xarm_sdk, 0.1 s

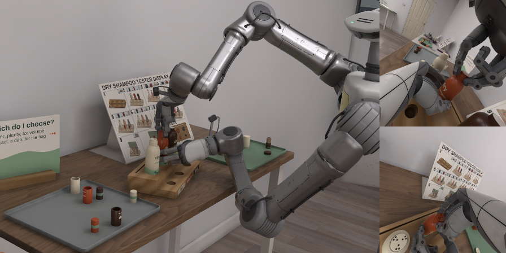R 679 -28 1000, 0 1 -100, 59 -80 -1, 16, tips 16 34 134, 27 69 136, 6 63 134, -11 43 68. L 672 -20 927, 91 -17 -38, -19 -98 0, 37, tips 14 -23 134, 26 -76 135, 7 -76 136, -11 -46 60. Base. Camera 213 1503 1497, 23 -93 -28, -96 -26 7
right.set_servo_cartesian([678.8, -27.5, 1000.3, -179.3, -0.1, 36.4])
right.set_gripper_position(134)
right.move_thumb(15.8, 33.7, 133.6)
right.move_index(26.5, 69.3, 135.6)
right.move_middle(6.2, 63.1, 133.6)
right.move_ring(-11.1, 43.5, 68.0)
left.set_servo_cartesian([672.4, -20.2, 926.8, -179.9, -67.9, -11.0])
left.set_gripper_position(301)
left.move_thumb(14.1, -23.2, 134.0)
left.move_index(26.2, -75.9, 135.5)
left.move_middle(6.8, -76.4, 135.7)
left.move_ring(-11.1, -46.5, 60.2)
base.move(0.0, 0.0, 0.0)

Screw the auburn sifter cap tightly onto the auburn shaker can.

right.set_servo_cartesian([678.1, -26.7, 1000.4, -179.8, -0.1, 27.9])
right.set_gripper_position(14)
right.move_thumb(17.8, 55.7, 125.6)
right.move_index(23.5, 54.3, 130.6)
right.move_middle(6.2, 56.1, 130.6)
right.move_ring(-11.1, 43.5, 65.8)
left.set_servo_cartesian([672.0, -20.4, 926.7, -179.8, -67.9, -11.0])
left.set_gripper_position(180)
left.move_thumb(17.1, -53.2, 125.0)
left.move_index(23.7, -61.1, 131.7)
left.move_middle(5.6, -61.1, 129.9)
left.move_ring(-11.1, -46.7, 61.1)
